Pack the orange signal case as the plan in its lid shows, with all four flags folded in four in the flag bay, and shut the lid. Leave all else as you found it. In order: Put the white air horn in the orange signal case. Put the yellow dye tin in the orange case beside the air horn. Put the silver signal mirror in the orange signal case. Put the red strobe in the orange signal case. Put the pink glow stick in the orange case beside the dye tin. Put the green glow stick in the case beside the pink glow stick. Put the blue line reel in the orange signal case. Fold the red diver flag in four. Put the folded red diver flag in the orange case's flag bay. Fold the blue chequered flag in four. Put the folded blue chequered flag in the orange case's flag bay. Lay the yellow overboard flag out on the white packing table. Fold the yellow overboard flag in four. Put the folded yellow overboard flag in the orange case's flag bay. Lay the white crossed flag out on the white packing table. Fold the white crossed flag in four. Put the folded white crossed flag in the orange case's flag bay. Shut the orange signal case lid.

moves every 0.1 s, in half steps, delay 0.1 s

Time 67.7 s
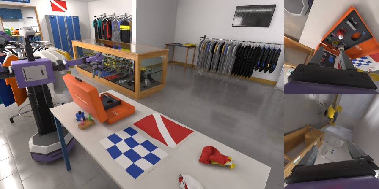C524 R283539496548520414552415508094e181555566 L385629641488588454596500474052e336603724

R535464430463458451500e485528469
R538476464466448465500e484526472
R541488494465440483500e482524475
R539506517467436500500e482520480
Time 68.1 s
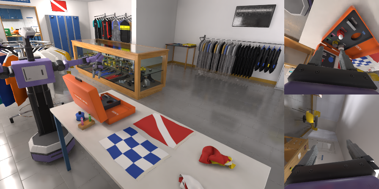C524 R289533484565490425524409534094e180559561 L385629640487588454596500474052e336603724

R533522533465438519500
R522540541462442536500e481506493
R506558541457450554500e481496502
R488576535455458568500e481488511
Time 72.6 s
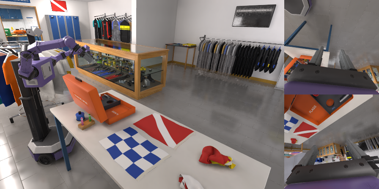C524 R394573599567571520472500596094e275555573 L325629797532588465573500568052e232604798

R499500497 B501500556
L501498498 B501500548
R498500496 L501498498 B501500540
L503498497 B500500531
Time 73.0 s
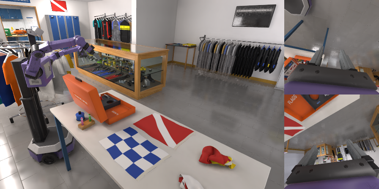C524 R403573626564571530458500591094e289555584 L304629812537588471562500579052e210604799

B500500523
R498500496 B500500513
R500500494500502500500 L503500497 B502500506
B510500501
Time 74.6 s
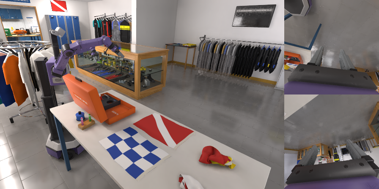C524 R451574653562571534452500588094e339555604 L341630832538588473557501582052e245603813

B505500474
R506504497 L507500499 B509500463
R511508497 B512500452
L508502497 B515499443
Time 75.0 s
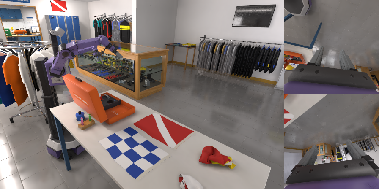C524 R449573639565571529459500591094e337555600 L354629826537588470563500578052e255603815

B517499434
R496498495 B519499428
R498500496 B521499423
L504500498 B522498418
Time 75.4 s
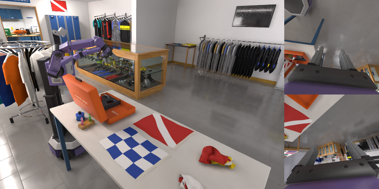C524 R445573606569571516477500597094e328555590 L387629808531588464576500565052e285603815

R502502496 B522498414
L502498496502502501500 B522498414
B522498416
B522498418
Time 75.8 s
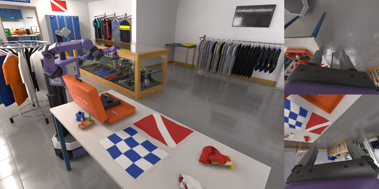C524 R432574566571571500501500600094e314555578 L423629776521588458590500545052e326602807

B521498422
B519499428
R500500502 L500500502 B517499435
B515499442
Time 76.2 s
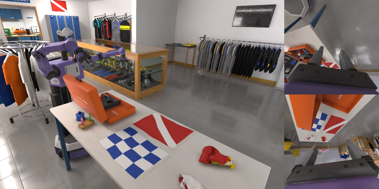C524 R412574533569571485522500598094e299555570 L448629741511589455597500524052e361602791

R498498504 B513499450
R500498502 L498500502 B510499461
R502498504 L498500504 B507499473
L498500504498498500500 B504500485
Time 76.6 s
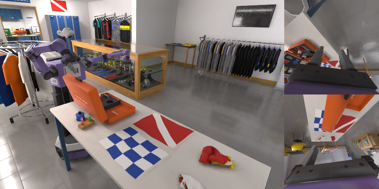C524 R397574516566571476534500594094e288555568 L460629717505589454599500511052e382602777

R502498506 L499498508
L498498506
hold
R500500500
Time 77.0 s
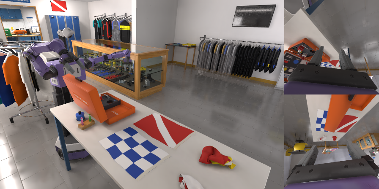C524 R395573515566571475536500593094e287555567 L461629715505588453599500510052e385603775

hold
hold
hold
hold
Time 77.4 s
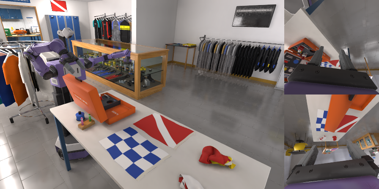C524 R395574515566571475536500593094e287555567 L461629715505588453599500510052e385603775

E493501
E470506
E438514
E407521
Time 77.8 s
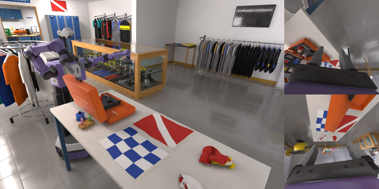C524 R395574515566571475536500593094e287555567 L461629715505588453599500510052e385603775

E391525
E396523
E423517
hold
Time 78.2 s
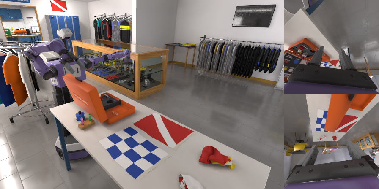C524 R395574515566571475536500593094e287555567 L461629715505588453599500510052e385603775

hold
hold
hold
hold
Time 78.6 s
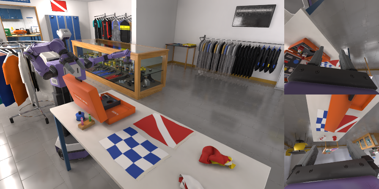C524 R395574515566571475536500593094e287555567 L461629715505588453599500510052e385603775

hold
R499500498
R492504493500498500500
R483508488
R468516474500494503500
R451524462501492504500
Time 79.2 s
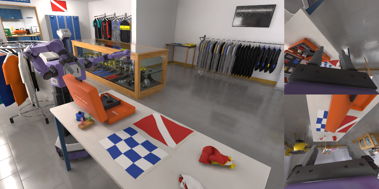C524 R394574514566571475535500594094e286555567 L461629715505588453599500510052e385603775

R435532446502488506500
R423538438502486506500
R417544433502484506500
R414546429500484507500
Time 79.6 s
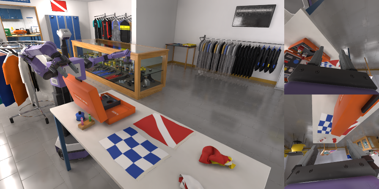C524 R384579506565573480530500596094e280558563 L461629715505588453599500510052e385603775

R415548434502484509500
R419552439502484509494
R431562452502484509500
R443574468502484506485
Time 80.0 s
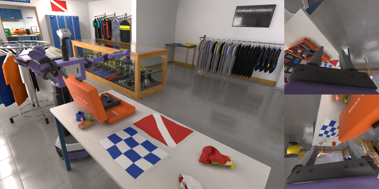C524 R371586496564576486521500598094e274564557 L461629715505588453599500510052e385603775

R460590487502484506500
R472602503501482504476e461544474
R482612516499482506500e464544475
R488618524499482506492e465546476
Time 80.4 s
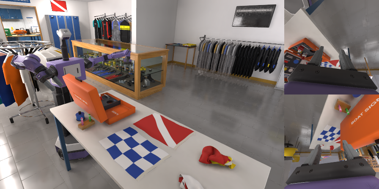C524 R364600494563578492512500599070e268570553 L461629715505588453599500510052e385603775

R490618527500482507500
R490620527500482507490
R490620527499480506500
R490620527499480506493
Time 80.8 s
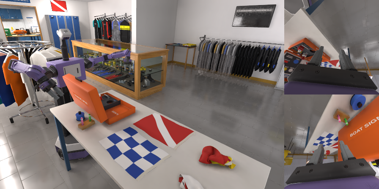C524 R363618498560580498502500600052e263577550 L461629715505588453599500510052e385603775

R493618528501480504500
R500614527501482504496
R512612529501482504500
R526604531500482503500
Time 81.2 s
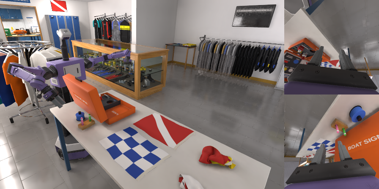C524 R362637502558581504492500600041e261583547 L461629715505588453599500510052e385603775

R545596534500482503500
R559588536501482502500
R565578533500482500500
R563568530500484500500
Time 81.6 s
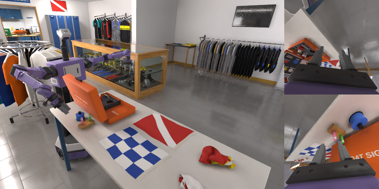C524 R369652507556582510482500598041e268586545 L461629715505588453599500510052e385603775

R551552524499488498500
R536538518500492500500
R520522510
R509510506
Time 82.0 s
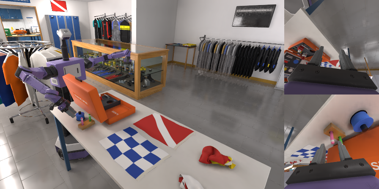C524 R377660510555582514476500597041e277589544 L461629715505588453599500510052e385603775

hold
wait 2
R503502500
R506506501500500500497
R511514502
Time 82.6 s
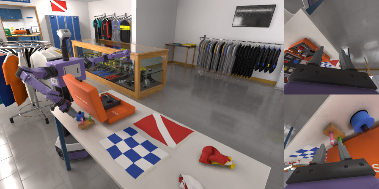C524 R378661511555582514475500597041e279589543 L461629715505588453599500510052e385603775

R515522504
R521530504
R524536505
R526538505
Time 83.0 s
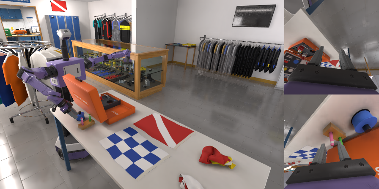C524 R380664511555582514475500597038e281590543 L461629715505588453599500510052e385603775

R528538507499500498497
R528538507
R526540508
R525536506500500500500
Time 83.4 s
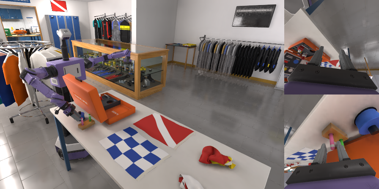C524 R384670512555582514475500597035e286593543 L461629715505588453599500510052e385603775

R522532506
R518524504
R512518503
R508510501
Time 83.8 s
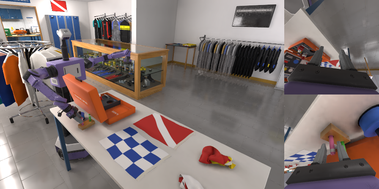C524 R388675513555582514475500597035e291595543 L461629715505588453599500510052e385603775

hold
hold
hold
R500500500500500500495
hold
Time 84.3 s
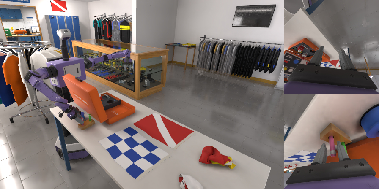C524 R389676513555582514475500597035e292596543 L461629715505588453599500510052e385603775

hold
R498500501500500500495
hold
R498500501500500500495
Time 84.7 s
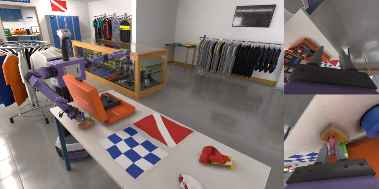C524 R389676513555582514475500597025e292596543 L461629715505588453599500510052e385603775

hold
R500498500500500500495
hold
R500498500500500500495
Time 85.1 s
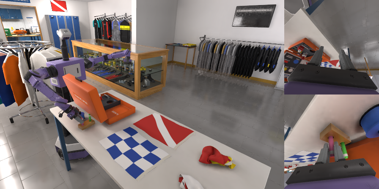C524 R389676513555582514475500597020e292596543 L461629715505588453599500510052e385603775

R500500500
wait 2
R500496500
R500492500
R500484500
R500476500
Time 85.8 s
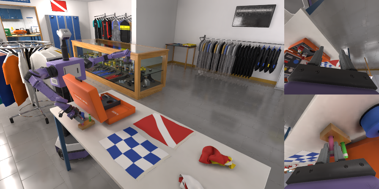C524 R389676513555582514475500597019e292596543 L461629715505588453599500510052e385603775

R499468498
R497462500
R488458497
R476456495
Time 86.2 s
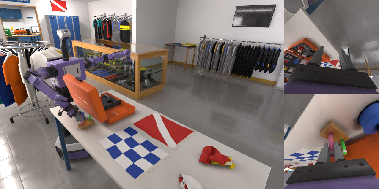C524 R389672513555582514475500597019e291594544 L461629715505588453599500510052e385603775

R458454494501502502500e450478497
R442456493501504504500e436476498
R430462500500510510500
R424470509500516513500
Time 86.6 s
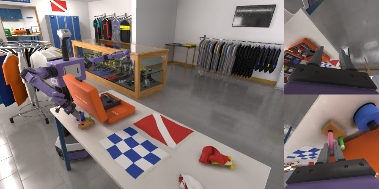C524 R384665512555582514476500597019e285590544 L461629715505588453599500510052e385603775

R423478521499522518500
R424486532500528523500
R424490539499530526500
R426494541499532528500
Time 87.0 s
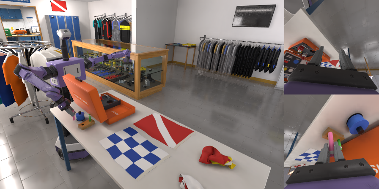C524 R372661515550586508486499599019e274583545 L461629715505588453599500510052e385603775

R423494541499532528500
R424494539499532528500
R428494537499530526500
R437494532500528523500
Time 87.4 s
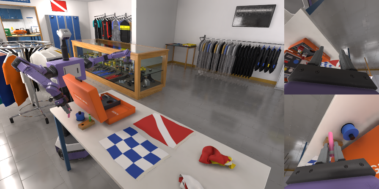C524 R361660521538593500503498600019e271572551 L461629715505588453599500510052e385603775

R448496524500522520500
R463496518499516516500
R477498510
hold
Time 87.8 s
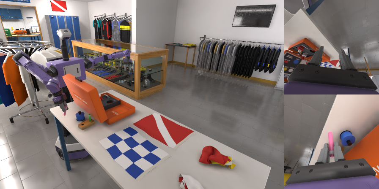C524 R352659526527596496516500599019e271563558 L461629715505588453599500510052e385603775

hold
R497500500500502500500
hold
R500500500
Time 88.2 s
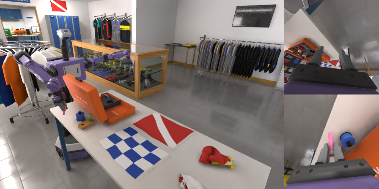C524 R351659526525597495518500598019e272562559 L461629715505588453599500510052e385603775

hold
B493500500
B481500500
B467500500
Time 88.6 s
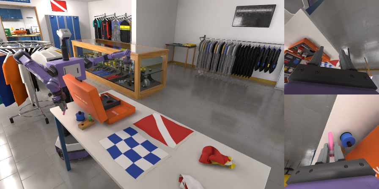C524 R351659526525597495518500598019e271562559 L461629715504588453599500510052e384603775

B455500501
B444500501
B437500501
B433500501
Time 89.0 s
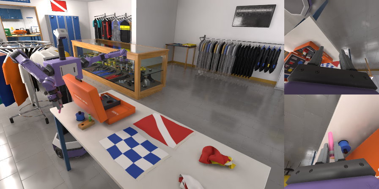C524 R336659535525597495518500598019e257562568 L446629723504588453599500510052e370603783

B432500501
B434500501
B441500500
B450500500
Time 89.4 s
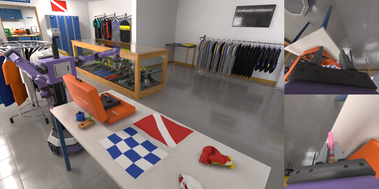C524 R313659549525597495518500598019e234562582 L423629738505588453599500510052e347603798

B461500500
B473500500
B487500500
hold
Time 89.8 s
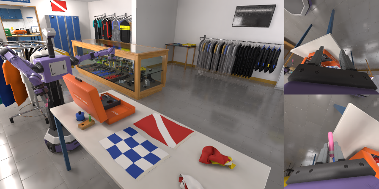C524 R298658558526597495518500598019e220562590 L408629747505588453599500510052e332603806

hold
hold
hold
hold
